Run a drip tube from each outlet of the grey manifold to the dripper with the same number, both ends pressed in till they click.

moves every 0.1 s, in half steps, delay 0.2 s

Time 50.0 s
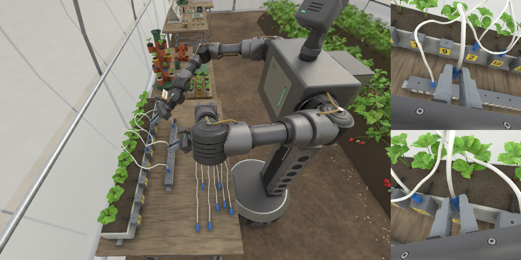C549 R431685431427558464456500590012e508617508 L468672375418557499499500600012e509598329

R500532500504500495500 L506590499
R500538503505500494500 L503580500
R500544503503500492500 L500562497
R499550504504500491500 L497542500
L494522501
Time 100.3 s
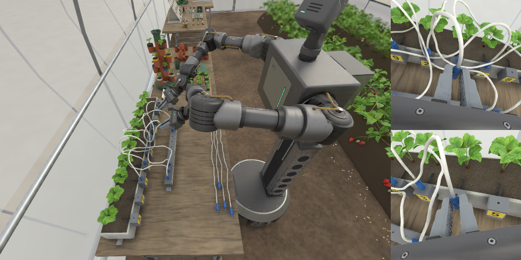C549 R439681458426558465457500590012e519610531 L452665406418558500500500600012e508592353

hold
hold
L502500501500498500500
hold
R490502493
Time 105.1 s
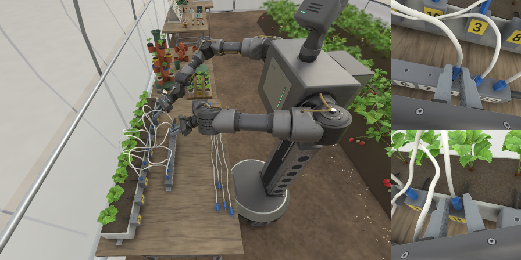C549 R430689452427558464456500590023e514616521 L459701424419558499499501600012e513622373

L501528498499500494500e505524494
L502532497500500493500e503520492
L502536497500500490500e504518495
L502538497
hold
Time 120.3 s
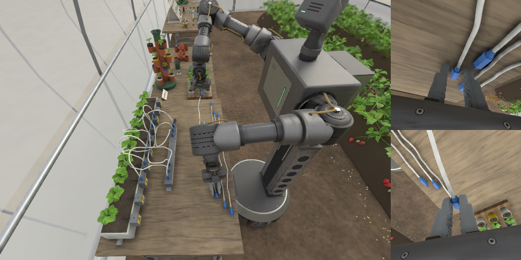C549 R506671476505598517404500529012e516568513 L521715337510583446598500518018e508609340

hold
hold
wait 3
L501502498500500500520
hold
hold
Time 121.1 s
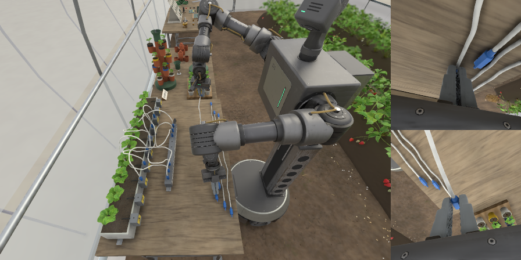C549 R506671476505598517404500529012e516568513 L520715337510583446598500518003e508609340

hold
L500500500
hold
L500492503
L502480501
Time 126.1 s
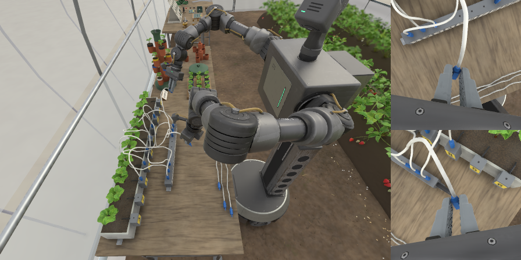C549 R453661478463586465432500573012e527584538 L484661382468593517548500588012e517572316

R448540499479524529500 L448572551514456548500e457568612
R468558499480524527500 L468600533508460546500e460596625
R486568499483524527500 L484614518505462544500e473616634
R497566498487520525500 L497614508503470537500
R502560497490514517500 L502604504501478528500
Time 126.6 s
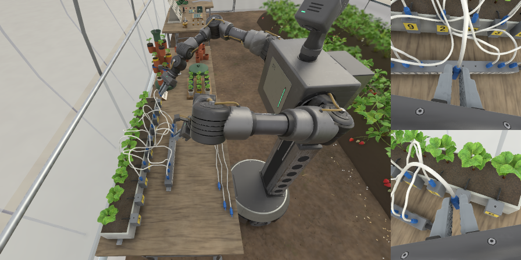C549 R439670478436567462449500586012e528600542 L470677394430571509512500599012e508592343

R505546496494506511500 L504580501498488516500
R502528497 L506550499
R502514497500500500500 L504524498
L501508498
hold
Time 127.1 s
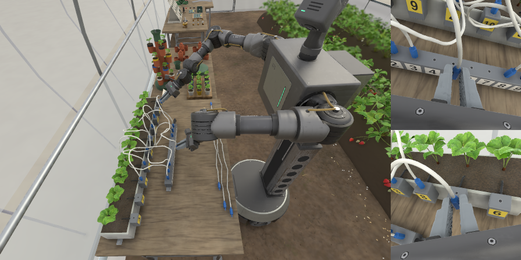C549 R439682478426557464456500590012e529610543 L470697395419558498498500600012e508611356

hold
R480500490
R463502480
R456504475
R461506479
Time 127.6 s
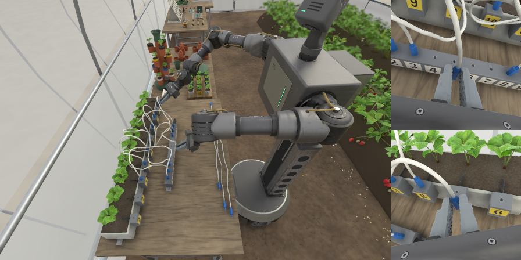C549 R437682477426557464456500590012e527611540 L470697395419558498499501600012e508611356

R474506488
R488508496
R497510498
R500512500
R500518500501502498500
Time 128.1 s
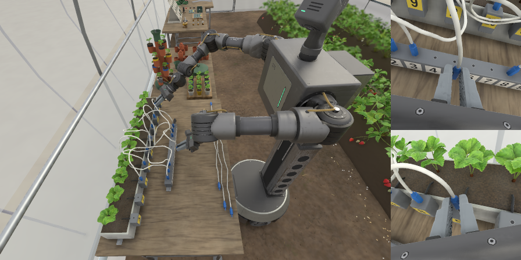C549 R430684474427558464456500590012e522613534 L470697395419558499499501600012e508611356

R502526501502502497500
R502532501504500495500
R500540503
R500546503504500491500
R499552504 L496504502
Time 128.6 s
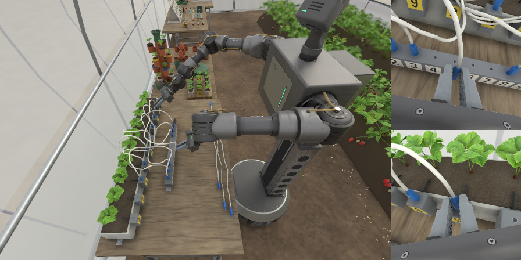C549 R430687473426558465457500590012e522615533 L471697395418558499499500600012e508611356

R502552504
Re491506488
R504550505
hold
R504550505
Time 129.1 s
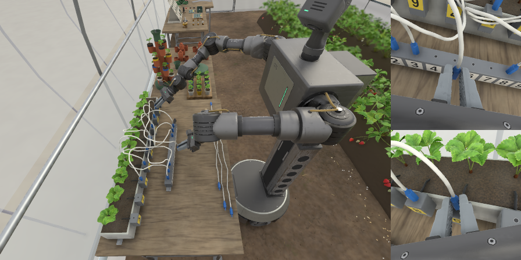C549 R429688473426557465457500590012e521615532 L471697395418558499499500600012e508612356

R504556505507498488500
R504560505
R504560505
hold
R504558505506500485500
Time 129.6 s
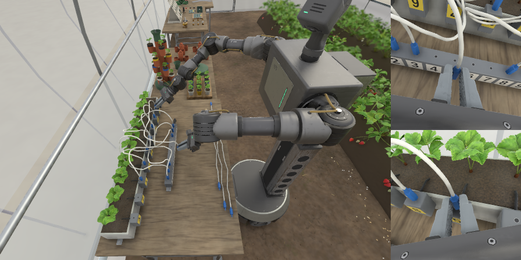C549 R429689473426557465457499590012e521616532 L472697395418558499499500600012e508612356

hold
hold
R502542504503498492500
R500528503501498498500
R499514502
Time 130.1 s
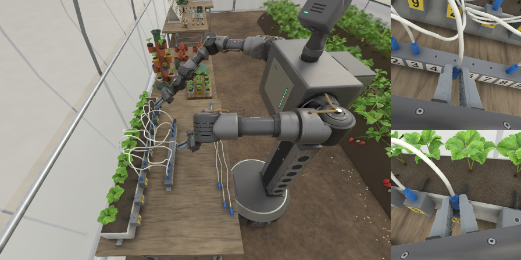C549 R429689473426557465457500591012e521616532 L472697395418558499499500600012e508612356

R498502499502500494510 L494502501500500500500
R498500499502500494508
hold
hold
R503496500
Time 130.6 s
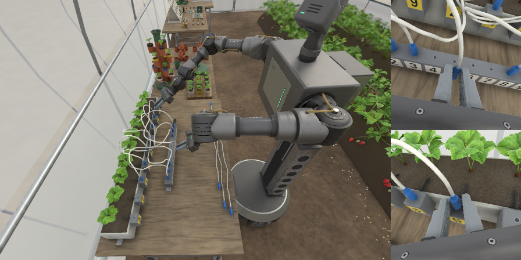C549 R429689473426557465457500590020e521615533 L470697395419558499499500600012e508612356

R500488500
R497478500
R498472499
R498474499
R500482500
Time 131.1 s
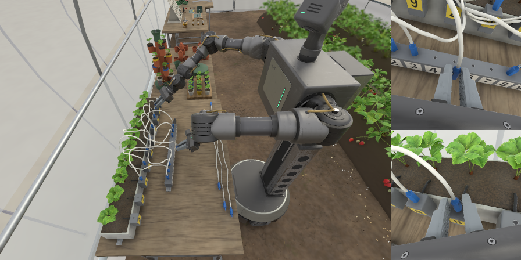C549 R429686473427558465457500590020e522613534 L470697395418558499499500600012e508612356

hold
R500500500
R500502500500500500480
hold
hold
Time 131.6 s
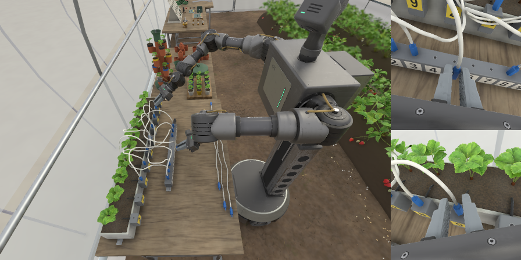C549 R429683473427558465457500590020e522611534 L470697395418558499499500600012e508612356

hold
R500504500
R500526500502500497500
R499550502504500491500
R499566504507500488500
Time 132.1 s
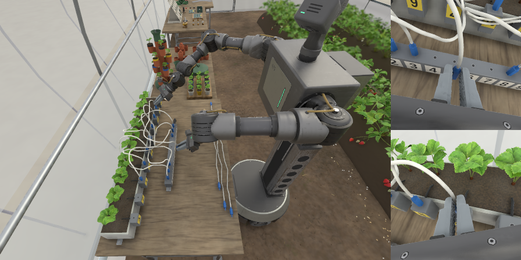C549 R429683473426558465457500590005e522612534 L470697395418558499499500600012e508612356

R501576506506500485500
R501578506
R502576507
hold
hold
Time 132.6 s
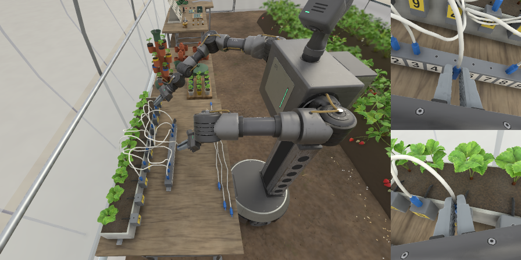C549 R428684473426557465457500591005e521614532 L472696395418557499499500600012e508612356

R501554506504498491500
R500536503502498497500e498504496
R500518503502498497500
R500504500502500494517
R500500500
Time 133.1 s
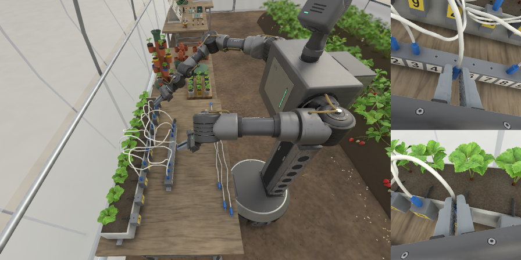C549 R428684473425555464457500590005e522613534 L471697395418558499499500600012e508612356

hold
hold
hold
R504508501
R504518501
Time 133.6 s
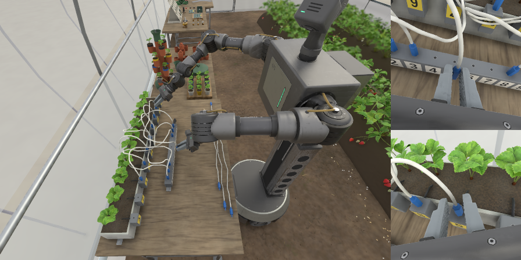C549 R428683473426558465457500590022e521612533 L470697395418558499499500600012e508611356

R506522502
R506520502
hold
hold
R500500500
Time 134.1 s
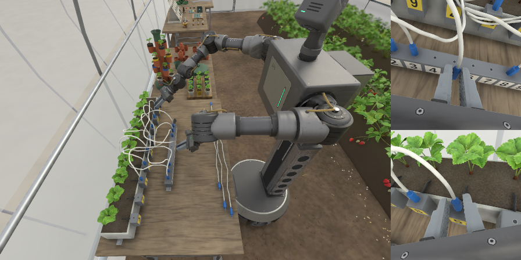C549 R430688473426558465457500590022e522614533 L470697395418558499499500600012e508611356

hold
hold
hold
R500500500500500500478
hold
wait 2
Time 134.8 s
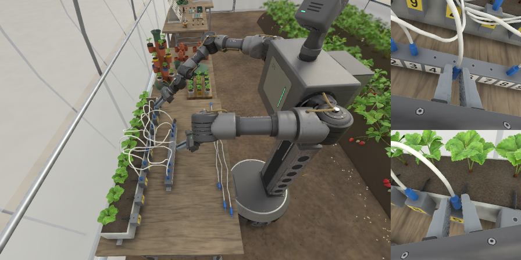C549 R430688473426558465457500590013e522614533 L470697395418558499499500600012e508612356

R500496500
R500490500
R500480500
R500470500
R500462500
R500460500498500506500
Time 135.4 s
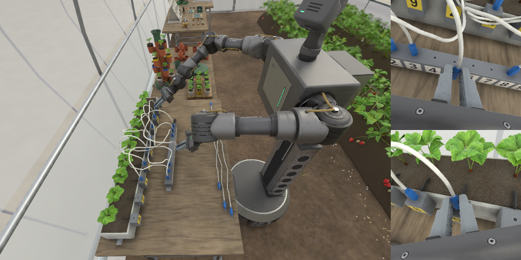C549 R430688474427559465457500590012e522613534 L470698395419558499499500600012e508612356

R507486500
hold
hold
hold
hold
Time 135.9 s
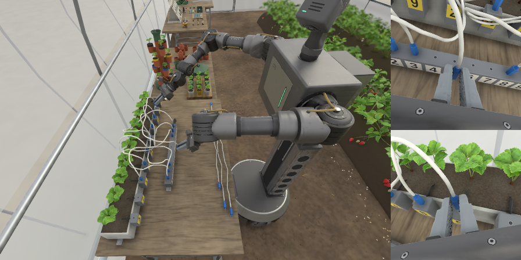C549 R430682474426557465457500590012e523611535 L470697395418558499499500600012e508612356

hold
hold
R503500500
hold
hold
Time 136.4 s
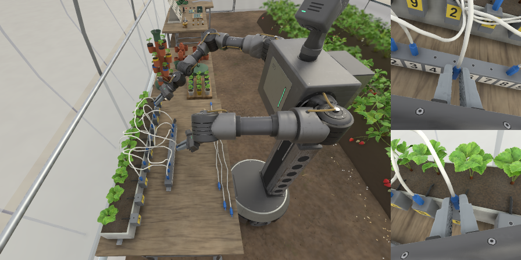C549 R430682473426557465457500590012e523611535 L470697395418558499499500600012e508612356

hold
R501508498
R500516497
R498518499
R500516500
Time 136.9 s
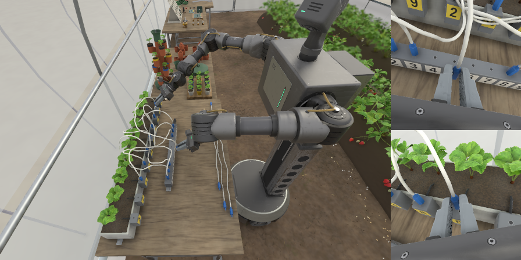C549 R430683473426558465457500590012e522612535 L470697395418558499499500600012e508612356

R502520501501500498500
R502526501502500497500
R502532501504500495500
R503542502503500492500
R503550502504498491500
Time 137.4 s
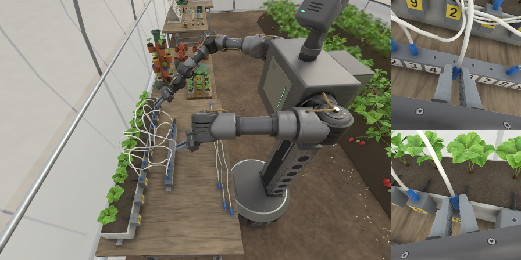C549 R430687473426558465457500590012e522615533 L471697395418558499499500600012e508611356

R505556504506498489500
hold
hold
hold
R506552505
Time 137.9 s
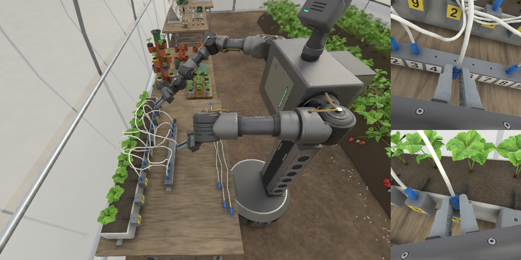C549 R430688473426557465457499590012e522616533 L471697395418558499499500600012e508612356

R505548504
R503536502503500492500
R502522501500500497500
R500504500500498497500e500490503
R501488498e494478498
